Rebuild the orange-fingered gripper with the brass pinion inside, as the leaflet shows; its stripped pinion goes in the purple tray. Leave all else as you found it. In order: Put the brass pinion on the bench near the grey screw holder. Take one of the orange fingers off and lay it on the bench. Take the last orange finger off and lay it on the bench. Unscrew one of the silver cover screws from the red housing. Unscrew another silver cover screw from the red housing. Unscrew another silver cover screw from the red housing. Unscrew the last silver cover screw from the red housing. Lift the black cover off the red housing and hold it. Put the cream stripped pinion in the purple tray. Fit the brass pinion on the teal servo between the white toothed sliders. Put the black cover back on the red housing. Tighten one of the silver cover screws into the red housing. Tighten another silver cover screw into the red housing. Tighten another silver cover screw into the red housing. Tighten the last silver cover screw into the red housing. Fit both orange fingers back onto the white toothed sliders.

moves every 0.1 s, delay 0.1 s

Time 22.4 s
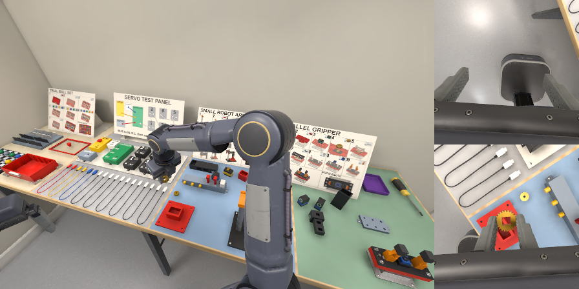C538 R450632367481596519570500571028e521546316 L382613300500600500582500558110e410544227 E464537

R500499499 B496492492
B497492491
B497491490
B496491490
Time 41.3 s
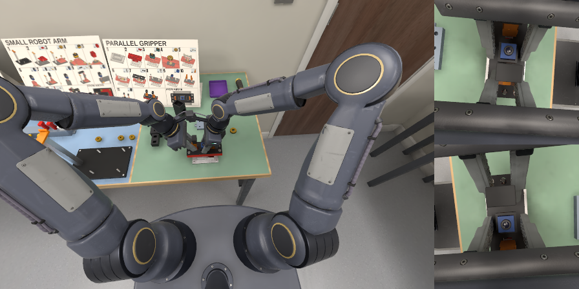C558 R488650346466594497492500600040e562547317 L479648345547588504508500400021e419543295 E496558

hold
R500501499
R500504499
R500506499
R500507499
R501508499 L500499500
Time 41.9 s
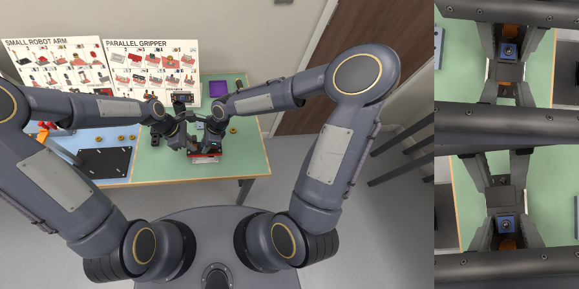C559 R488654343466594498492500600040e562551314 L480652342547588503507500400021e419547293 E496558

L500498500
L500496500
L500494499
L500492499
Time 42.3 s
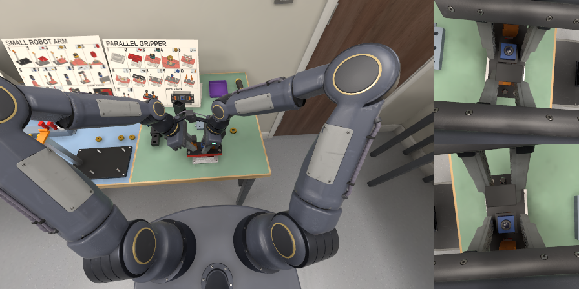C559 R488654343465594497492500600040e562551315 L480651342547588503507500400021e419547293 E496558

L500493499
L501494500
hold
hold
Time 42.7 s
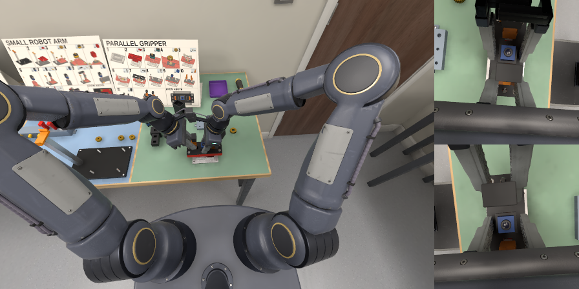C559 R488654343465594497492500600040e563551315 L480649343547588503507500400021e419546291 E496558

hold
R500505499 L499492499
R501501499 L498485499
R502495499 L494485499
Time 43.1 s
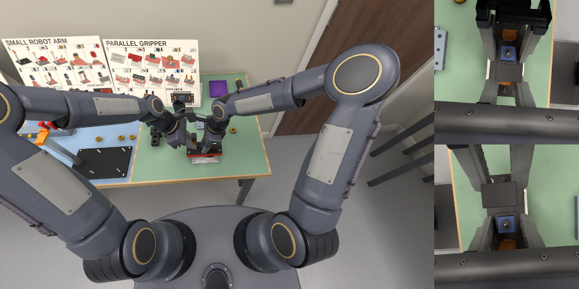C559 R488654343465594497492500600040e562551315 L480647342547588503507500400021e419545290 E496558

R504489499500500501500 L488491498
R509490499500500504500 L478495497
R516496500500500507500 L470499496
R520500501500501508500 L467504497
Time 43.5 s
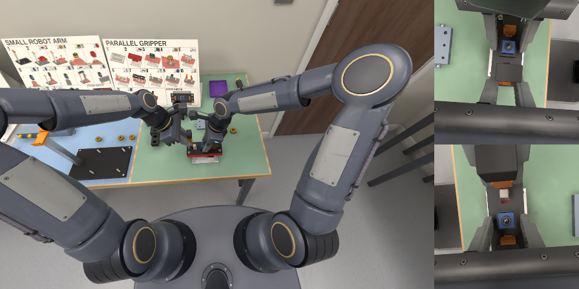C558 R490648346464593497492500600040e566547315 L474639345547588504507500400021e418540287 E496558

R519501501500501508500 L471509497
R513501500500500506500 L479517498
R507501500 L486526498
L493534499
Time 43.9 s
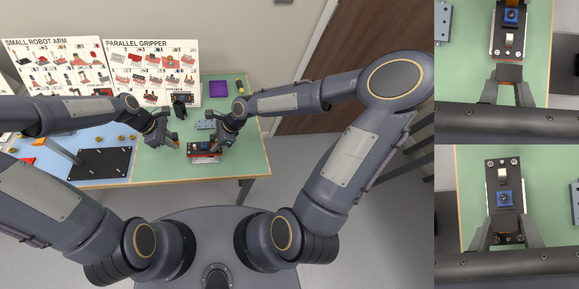C559 R497652343454589498493499600040e576552310 L462647341547588503507500400021e414545283 E496558

R500500499499500500500 L498536499
L500536499
R501499499 L500531499
L500521499
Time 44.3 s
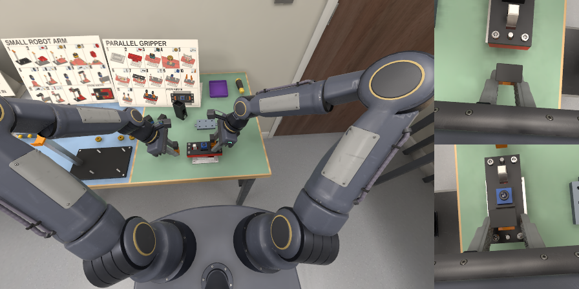C558 R498648346453588496493500600040e577549314 L460658344547588503507500400021e410548295 E496558

L500510499
hold
hold
hold
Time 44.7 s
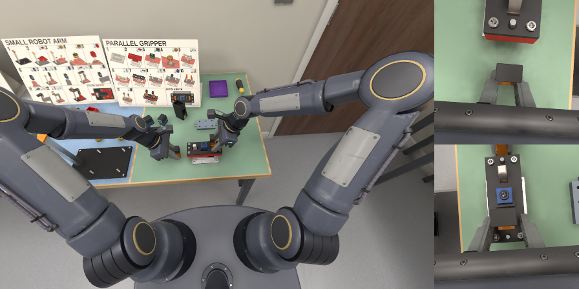C558 R498648346453588496493500600040e577549314 L460664343547588504507500400021e409551299 E496558

L500499500500500500519
hold
hold
L501500499
hold
